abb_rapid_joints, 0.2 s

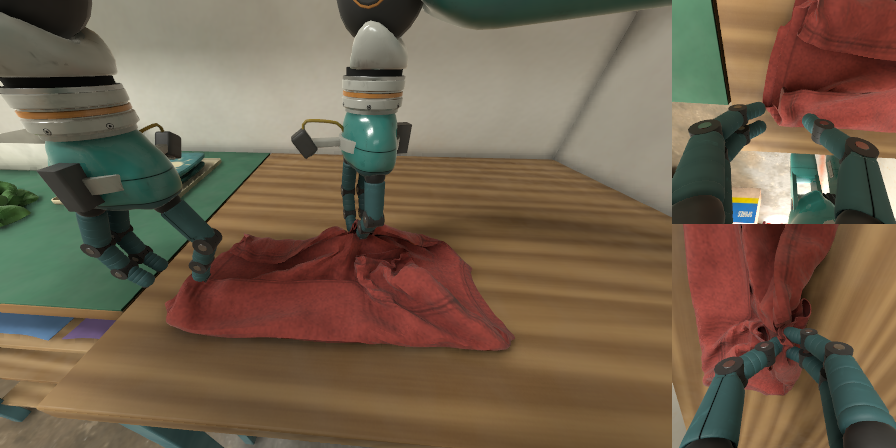R joints 84 28 -74 86 80 -85 57, 452 -2 70, 0 0 -100, 96 29 0, 0, tips 0 -7 145, 12 7 146, -12 7 147. L joints 71 67 -73 125 -101 80 -14, 352 207 67, -1 1 -100, 4 -100 -1, 40, tips 0 29 145, 12 -28 146, -12 -28 146. Torso joints 483. Base. Head 6 36. Camera 195 9 255, 81 8 -58, 10 -100 0
T_ROB_R: MoveAbsJ [84.0,28.5,-74.4,86.1,80.4,-85.3,57.2], vmax, fine, tool0;
T_ROB_R: g_MoveTo 0.0;
T_ROB_R: Set_thumb [0.0,-7.2,145.4];
T_ROB_R: Set_index [11.5,7.2,146.4];
T_ROB_R: Set_middle [-11.5,6.5,147.4];
T_ROB_L: MoveAbsJ [70.9,67.2,-73.5,124.9,-101.4,79.9,-13.9], vmax, fine, tool0;
T_ROB_L: g_MoveTo 40.1;
T_ROB_L: Set_thumb [0.0,29.2,145.4];
T_ROB_L: Set_index [11.5,-28.3,146.4];
T_ROB_L: Set_middle [-11.5,-27.7,146.5];
Set_torso [483.0];
Set_base [0.0,0.0,0.0];
Set_head [5.7,35.6];

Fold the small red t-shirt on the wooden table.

T_ROB_R: MoveAbsJ [83.5,26.2,-74.4,82.0,79.5,-84.7,61.2], vmax, fine, tool0;
T_ROB_R: Set_thumb [0.0,19.5,128.9];
T_ROB_R: Set_index [11.5,-14.3,135.0];
T_ROB_R: Set_middle [-11.5,-16.7,134.8];
T_ROB_L: g_MoveTo 40.4;
T_ROB_L: Set_thumb [0.0,29.7,145.2];
T_ROB_L: Set_index [11.5,-28.1,146.2];
T_ROB_L: Set_middle [-11.5,-27.6,146.5];
Set_base [0.0,0.1,0.0];
